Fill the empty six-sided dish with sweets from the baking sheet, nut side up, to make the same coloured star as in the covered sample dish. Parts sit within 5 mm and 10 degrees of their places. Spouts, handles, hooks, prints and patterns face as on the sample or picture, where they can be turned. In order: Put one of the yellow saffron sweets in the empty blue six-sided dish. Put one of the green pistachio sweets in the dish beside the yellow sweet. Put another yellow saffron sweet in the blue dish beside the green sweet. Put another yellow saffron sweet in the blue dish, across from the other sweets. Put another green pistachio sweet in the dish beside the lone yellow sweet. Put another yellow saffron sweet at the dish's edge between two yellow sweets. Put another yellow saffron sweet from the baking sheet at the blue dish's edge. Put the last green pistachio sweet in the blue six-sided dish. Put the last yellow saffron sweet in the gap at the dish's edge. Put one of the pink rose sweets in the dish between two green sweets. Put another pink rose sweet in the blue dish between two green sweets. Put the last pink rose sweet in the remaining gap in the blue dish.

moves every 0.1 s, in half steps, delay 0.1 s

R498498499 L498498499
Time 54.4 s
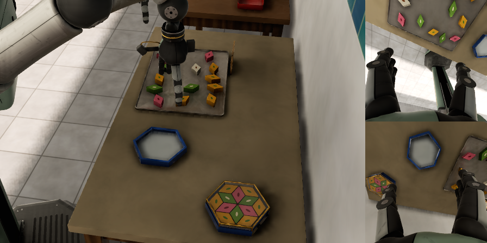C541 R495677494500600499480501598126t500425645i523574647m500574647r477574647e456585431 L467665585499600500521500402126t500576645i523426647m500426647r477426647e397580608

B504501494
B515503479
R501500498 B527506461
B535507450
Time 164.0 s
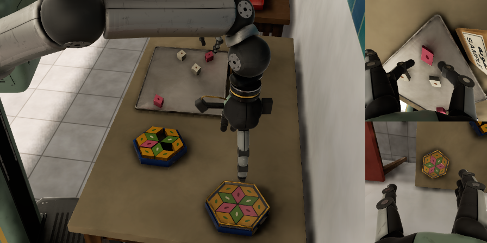C541 R532664416499600499497501600126t500425645i523574647m500574647r477574647e458578402 L527721619498600501564502423050t500535645i523401632m500467647r477398629e460621605

L496506499e510520485
L496502499i500499499e505518488
hold
hold
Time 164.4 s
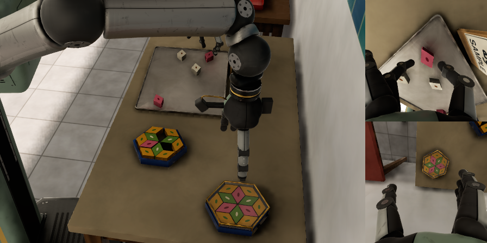C541 R532664416499600499497501600126t500425645i523574647m500574647r477574647e458578402 L527723619498600501564502423050t500535645i523397629m500467647r477398629e460623604

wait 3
L495496497
L495496495
hold
hold
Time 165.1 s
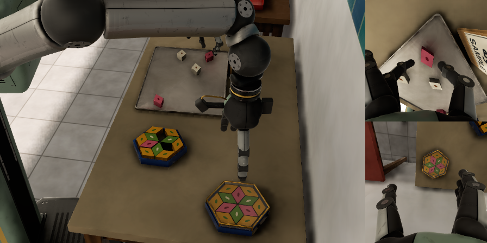C541 R532663416499600499497501600126t500425645i523574647m500574647r477574647e458578402 L527723619498600501564502423050t500535645i523398629m500467647r477398629e460623605

hold
L498512499t500496500m500504500
L497526497t500493500m500507500
L497526497t500490500m500510500
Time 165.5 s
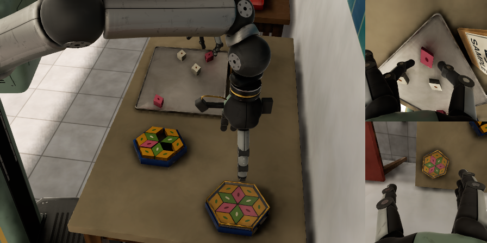C541 R532663416499600499497501600126t500425645i523574647m500574647r477574647e458578402 L527726619497600501564502423045t500532645i523398629m500470647r477398629e460625604

L498518499t500488500m500511500
L496510499
Lt500496499i500502501m500506498r500502502
L496500499t500496498i500506505m500507497r500506505
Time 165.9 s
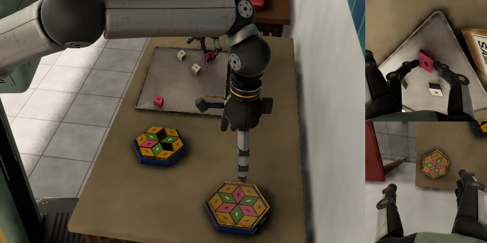C541 R532663416499600499497501600126t500425645i523574647m500574647r477574647e458578402 L528729619498600501564502423028t500524645i523398629m500478647r477398629e461627603

Lt500494498i500506505m500510497
Li500506505m500509498r500506505
Li500506505r500506505
Li500507505r500507505
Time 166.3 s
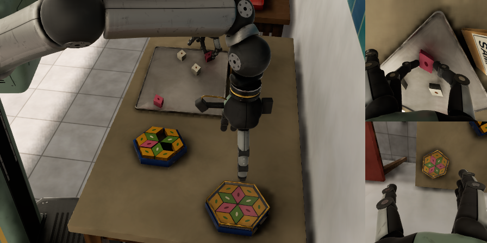C541 R532663416499600499497501600126t500425645i523574647m500574647r477574647e458578402 L527729619498600501564502423027t500523645i523405635m500478646r477404635e461627603

Li500507504r500507505
L496494499
L496476499i500504502r500504502
L495456497i500504502
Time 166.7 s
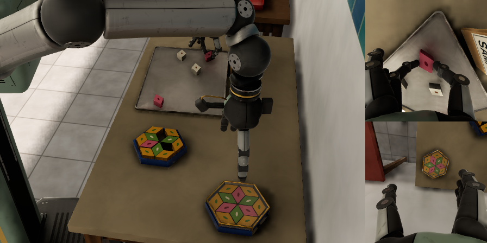C541 R532664416499600499497501600126t500425645i523574647m500574647r477574647e458578402 L527727619498600501564502423027t500524645i523412640m500478647r477411640e460626604

L493446487
L487452474r500503501
L479466452500498500500
L471480429
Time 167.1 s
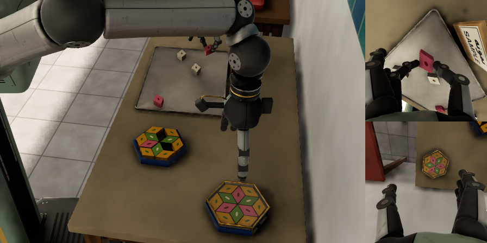C541 R532663416499600499497501600126t500425645i523574647m500574647r477574647e458578402 L525718613498600501564502423027t500524645i523415641m500478647r477415641e457619609

L466492412500496500500
L463496400500494500500
L460498395500494500500
L460498397500496500500
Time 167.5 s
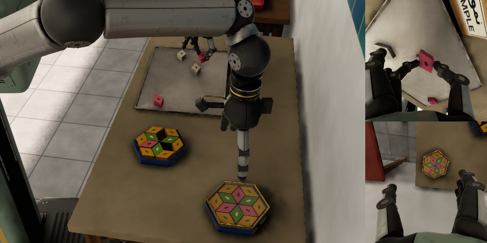C541 R532663416499600499497501600126t500425645i523574647m500574647r477574647e458578403 L518717593498600502567502426027t500524645i523415641m500478647r477416642e454617612

L459500393498496501500
L460500395498496501500e516498481
L463498398500494500500e524482467
L462496396500494500500e529484459
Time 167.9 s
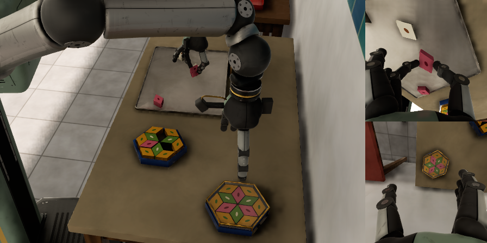C541 R532663416499600499497501600126t500425645i523574647m500574647r477574647e458578402 L510717570499600501570502428027t500524645i523415641m500478647r477416642e456615609

L460498397
L460498395498496501500
L460500397498494501500
L463498398500494500500e535488437
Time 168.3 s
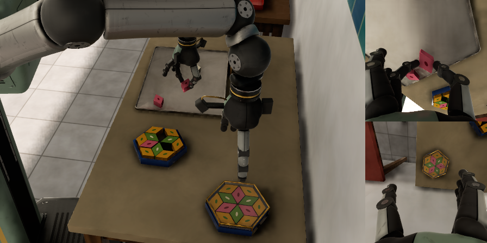C541 R532663416499600499497501600126t500425645i523574647m500574647r477574647e458578403 L502717548498600501572502431027t500524645i523415641m500478647r477416642e462616600

L462498396500496500500e536484426
L462498396500496500500e533498429
L460500395498494501500e530510426
L461498399498494501500e526508427
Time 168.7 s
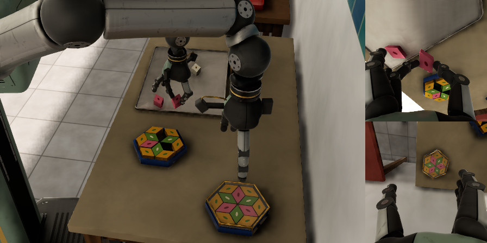C541 R532664416499600499497501600126t500425645i523574647m500574647r477574647e458578402 L494717525498600501575502434027t500524645i523415641m500478647r477416642e469614585

L461498401498496501500e523492415
L462500402500496500500e520488410
L467500414500496500500e515498422
L474502434
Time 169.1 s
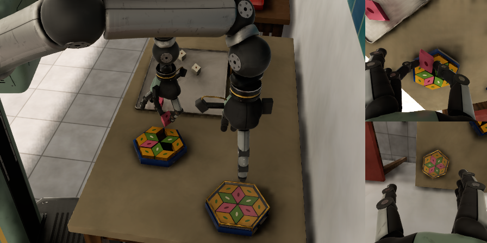C541 R532664416499600499497501600126t500425645i523574647m500574647r477574647e458578403 L487717504498600501577503436027t500524645i523415641m500478647r477416642e474613568

L483506459498498501500
L488510478
L494508491
L498506499
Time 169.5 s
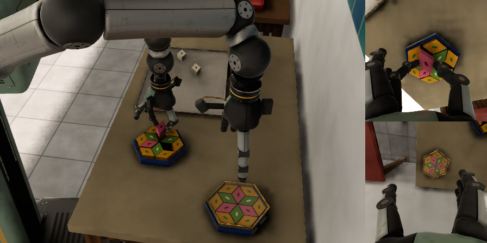C541 R532664416499600499497501600126t500425645i523574647m500574647r477574647e458578403 L485719497498600501578502437027t500524645i523415641m500478647r477416642e474615562

L498504501
L498502501
hold
hold
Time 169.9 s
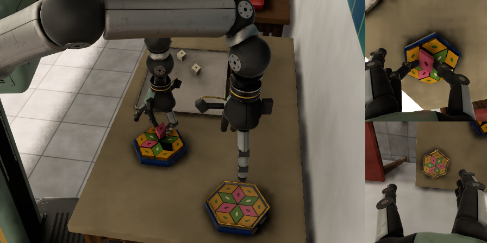C541 R532664416499600499497500600126t500425645i523574647m500574647r477574647e458578402 L485720497498600501578502437027t500524645i523415641m500478647r477416642e475616562

hold
hold
L497500505
L500500506
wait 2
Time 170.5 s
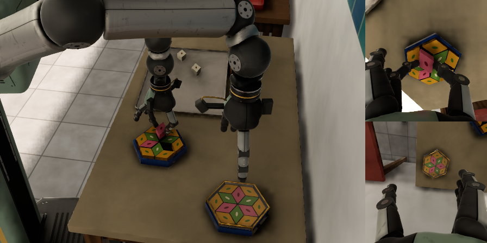C541 R532664416499600499497501600126t500425645i523574647m500574647r477574647e458578402 L485720497498600501578502437027t500524645i523415641m500478647r477416642e475616562

hold
L496502501
L498506501501500498500
L498506501
L499506502
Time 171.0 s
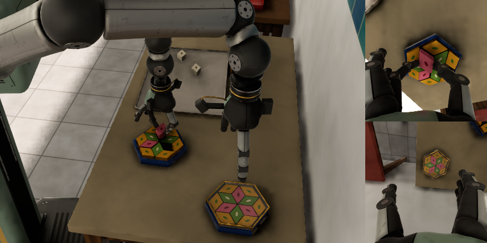C541 R532664416499600499497501600126t500425645i523574647m500574647r477574647e458578402 L485721497498600501578502437027t500524645i523415641m500478647r477416642e475616561

L499506502
L499508502
L498508501
L498508501
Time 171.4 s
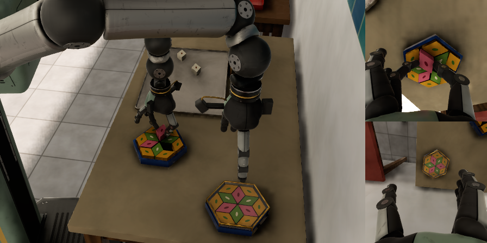C541 R532664416499600499497501600126t500425645i523574647m500574647r477574647e458578402 L485723498498600501578502437027t500524645i523415641m500478647r477416642e475618561

L498504501
hold
hold
L497500503t500496499m500507498
L497502503t500499500m500502500
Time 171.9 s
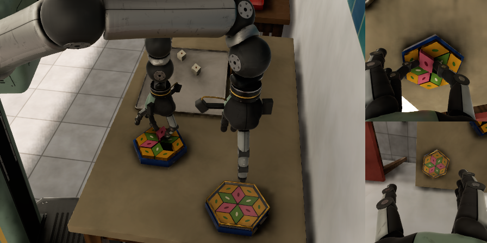C541 R532664416499600499497501600126t500425645i523574647m500574647r477574647e458578402 L485724497499600501578502437027t500524645i523415641m500478647r477416642e475618561

Lt500501500m500499500
L499500502
Lt500501500m500499500
L499496502t500502500
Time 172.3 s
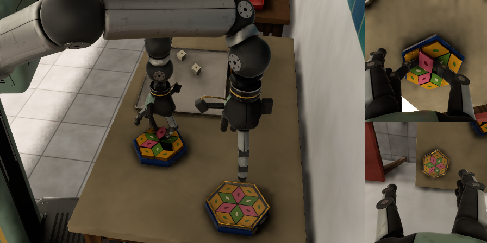C541 R532664416499600499497501600126t500425645i523574647m500574647r477574647e458578402 L485725497499600501578502437030t500524645i523415641m500477647r477416642e475619561

L499480502t500504500m500497500
L499464502t500508500i500494497m500493499r500494497
L496462509500496500500t500509500i500488493m500491499r500488493
L493468522500492500500i500486491m500493500r500486491
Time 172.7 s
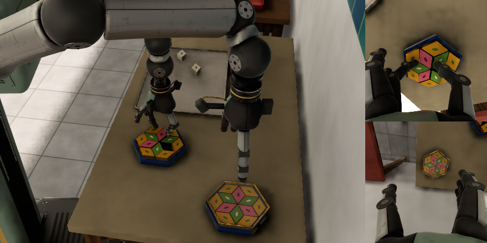C541 R532664416499600499497501600126t500425645i523574647m500574647r477574647e458578403 L485721498499600501578502437036t500527645i523414641m500474647r477415641e475616562

L493480545500488500500i500489492r500489492
L492488564500482500500i500493494r500492494
L490494581499476502500r500495496
L489498592500472500500e480496582
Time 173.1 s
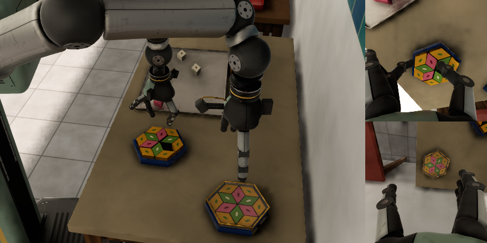C541 R532664416499600500497500600126t500425645i523574647m500574647r477574647e458578403 L484716508498600501584502446049t500534645i523400631m500467647r477399631e472614576

L488500596500472500500i500498498r500499499
L488498594500472500500
L489498592500472500500
L488500590500472500500r500498498
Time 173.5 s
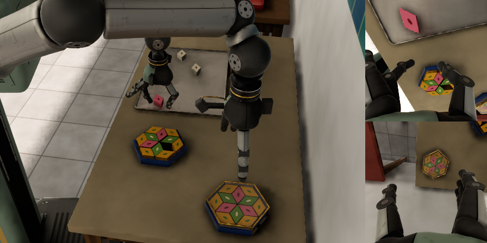C541 R532664416499600499497501600126t500425645i523574647m500574647r477574647e458578402 L482716526498600500593502463049t500534645i523398629m500467647r477399631e467613590

L491504577501476502500
L493508560501482502500
L494516541502488499500
L496522524502492499500
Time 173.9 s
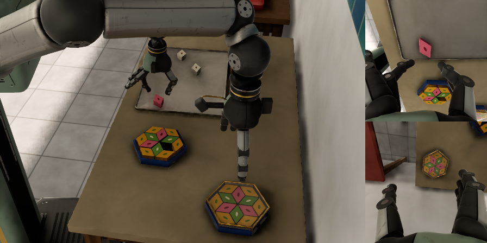C541 R532663416499600499497501600126t500425645i523574647m500574647r477574647e458578402 L480717543497600500598503481049t500534645i523397629m500467647r477399631e458615606

L496522509
L499518502
L498512501
L498506501e504498493
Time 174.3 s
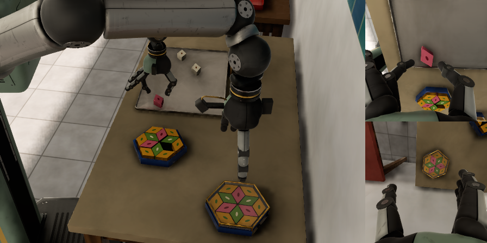C541 R532664416499600499497501600126t500425645i523574647m500574647r477574647e458578402 L480722545497600501599503483049t500534645i523397629m500467647r477399631e458618607

hold
hold
hold
hold
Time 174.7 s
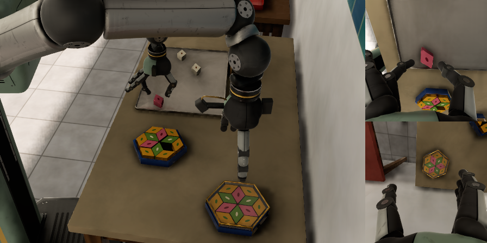C541 R532663416499600499497501600126t500425645i523574647m500574647r477574647e458578403 L480723545497600501599503483049t500534645i523397629m500467647r477399631e459617606

hold
hold
L498498499
hold
L498500499
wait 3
L500512500t500497500m500504500r500498498
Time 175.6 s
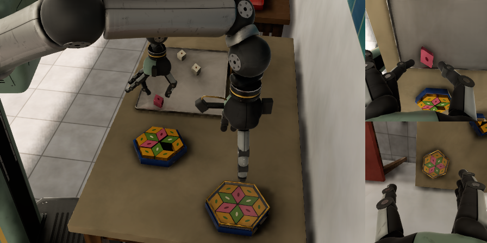C541 R532664416499600499497501600126t500425645i523574647m500574647r477574647e458578403 L480723545497600501599503483049t500534645i523397629m500467647r477399631e459617606

L500526500t500493500m500507500
L498526501t500490500m500510500
L498520501t500488500m500512500
L498510501t500488500m500511500
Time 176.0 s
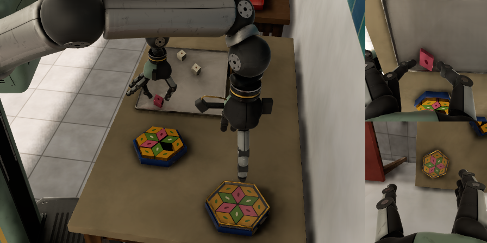C541 R532664416499600499497501600126t500425645i523574647m500574647r477574647e458578403 L480728545497600501599503483036t500528645i523397629m500475647r477400631e459620605

L496504501t500497499i500502502m500506498r500499499
Lt500497499i500505504m500508497r500502501
Lt500497498i500506505r500504503
Li500506505m500506498r500504503
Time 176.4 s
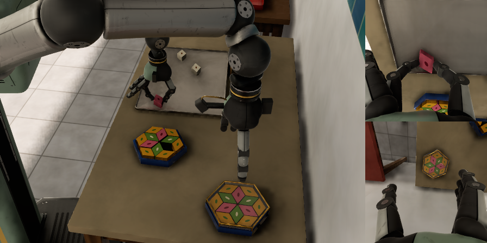C541 R532663416499600499497501600126t500425645i523574647m500574647r477574647e458578402 L480729545497600501599503483028t500525645i523400631m500479646r477402634e459621605

L498500501i500506505r500502502
Li500506505
Li500507505r500499499
L498496501
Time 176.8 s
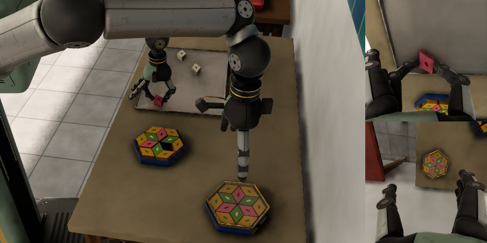C541 R532664416499600499497501600126t500425645i523574647m500574647r477574647e458578403 L480729545497600500599503483028t500524645i523407637m500479646r477407637e459621605

L498478501r500501501
L498456499i500503502r500503502
L499448490499498498500
L502454477498494499500i500503501r500501501
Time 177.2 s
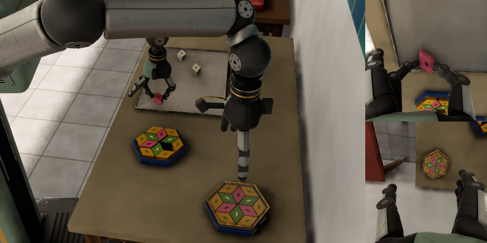C541 R532664416499600499497501600126t500425645i523574647m500574647r477574647e458578403 L480723545498600500599502484028t500524645i523412640m500479646r477409638e459617606

L505468455500488500500i500501500r500501501
L509482433501484502500i500501500
L513492414501480502500i500502501r500499499e544502422
L512498406500478500500e542498417
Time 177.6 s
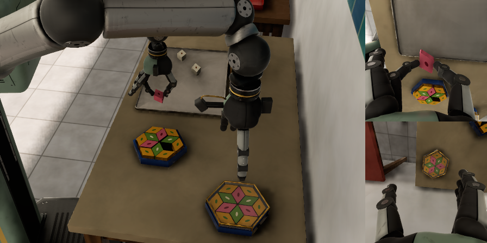C541 R532663416499600499497501600126t500425645i523574647m500574647r477574647e458578403 L482717534497600500600503493028t500524645i523414641m500479646r477410639e465615595

L512498404499476498500e538486407
L512496406499476498500e531488407
L512498406500476500500e527500406
L514498403500476500500
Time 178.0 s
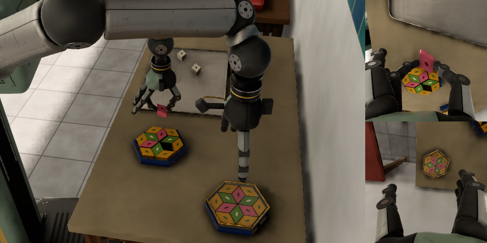C541 R532664416499600499497501600126t500425645i523574647m500574647r477574647e458578402 L485717513498600500599502511028t500524645i523416642m500479646r477412640e472614575

L514500403499476498500
L512500406498476499500
L510500421498480501500e503498417
L508500442500484500500e499486434
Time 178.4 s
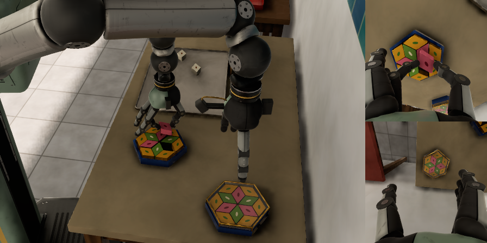C541 R532664416499600499497501600126t500425645i523574647m500574647r477574647e458578402 L488717492497600499596503529028t500524645i523416642m500479646r477412640e475615556

L504504462499490498500
L502508477499494498500
L500508492
L498506501
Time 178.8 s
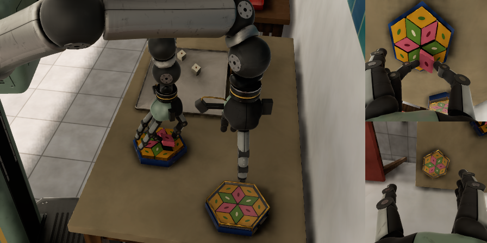C541 R532663416499600499497501600126t500425645i523574647m500574647r477574647e458578403 L490719484498600500593502536028t500524645i523416642m500479646r477412640e475616549

L499506502
hold
hold
L496498501
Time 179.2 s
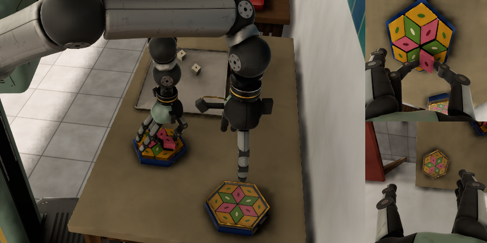C541 R532664416499600499497501600126t500425645i523574647m500574647r477574647e458578402 L490720484498600500593502536028t500524645i523416642m500479646r477412640e475616549

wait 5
L497498505
hold
L499498502
hold
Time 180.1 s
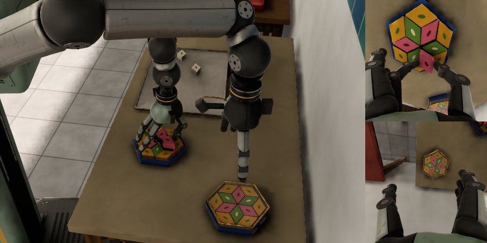C541 R532664416499600499497501600126t500425645i523574647m500574647r477574647e458578402 L490720484498600500593502536028t500524645i523416642m500479646r477412640e475616549

hold
L498502501
L499506502498498501500
L497508503
L497506503
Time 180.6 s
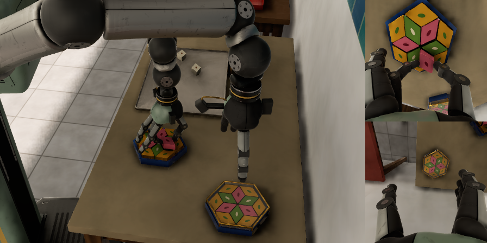C541 R532664416499600499497500600126t500425645i523574647m500574647r477574647e458578402 L490721484498600499593503536028t500524645i523416642m500479646r477412640e475617550

L499506502
L499508502
L498510501
L498508501
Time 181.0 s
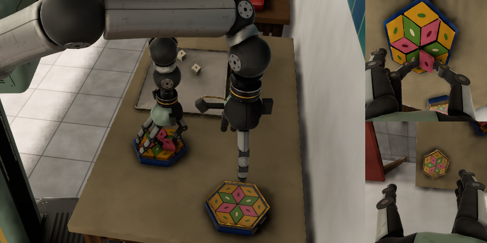C541 R532664416499600499497501600126t500425645i523574647m500574647r477574647e458578402 L490723484498600499593503536028t500524645i523416642m500479646r477412640e475619549

L499504502
hold
hold
hold
